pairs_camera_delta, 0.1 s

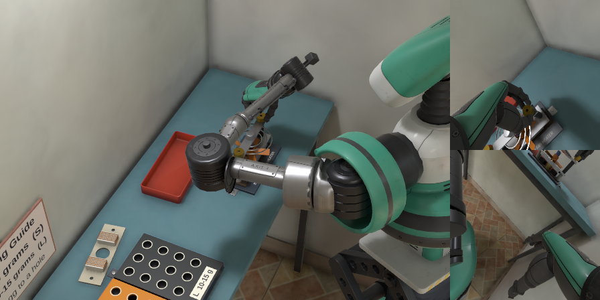R 466 98 1944, 0 71 70, -99 -12 12, 96, tips 15 -12 123, 21 106 124, 4 106 125, -12 107 122, -28 104 102. L 94 -92 1814, 0 71 70, 80 42 -43, 18, tips 15 -30 124, 25 -62 125, 6 -63 125, -10 -43 56, -22 -42 51. Base. Camera 2123, 0 -71 -70

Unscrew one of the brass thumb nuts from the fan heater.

R: position x=+0 y=+0 z=+0 thumb thumb_x=+0 thumb_y=+0 thumb_z=+0 middle middle_x=+0 middle_y=+0 middle_z=+0 ring ring_x=+0 ring_y=+0 ring_z=+0 little little_x=+0 little_y=+0 little_z=+0 | L: position x=+0 y=+0 z=+0 rotation rx=-0.5 ry=-9.3 rz=-8.4 grip=-1 thumb thumb_x=+0 thumb_y=+1 thumb_z=+0 index index_x=+0 index_y=-1 index_z=+0 middle middle_x=+0 middle_y=-1 middle_z=+0 ring ring_x=+0 ring_y=+0 ring_z=+0 little little_x=+0 little_y=+0 little_z=+0 | base forward=+0 left=+0 turn_left=+0.0
